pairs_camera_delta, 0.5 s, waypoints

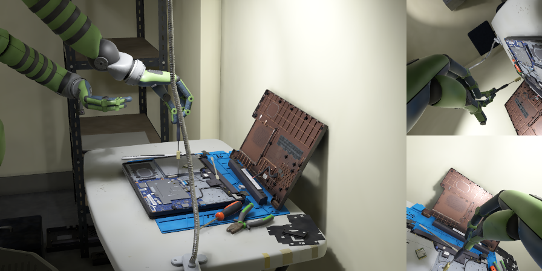R -70 -48 1434, 35 86 38, 90 -41 12, 1, tips 17 33 146, 24 48 142, 6 50 141. L -225 -98 1560, 98 6 -17, 18 -31 93, 26, tips 15 -20 147, 23 -62 144, 7 -62 144. Camera 597, 0 -95 -31

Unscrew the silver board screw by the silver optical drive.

R: position x=-2 y=+6 z=+0 rotation rx=-0.1 ry=-14.9 rz=-4.5 grip=-1 thumb thumb_x=+0 thumb_y=+14 thumb_z=-1 index index_x=-4 index_y=-11 index_z=-5 middle middle_x=+0 middle_y=-7 middle_z=-3 | L: position x=+1 y=+0 z=+0 grip=+1 thumb thumb_x=+0 thumb_y=+1 thumb_z=+0 index index_x=+1 index_y=+0 index_z=+0 middle middle_x=+0 middle_y=+0 middle_z=+0
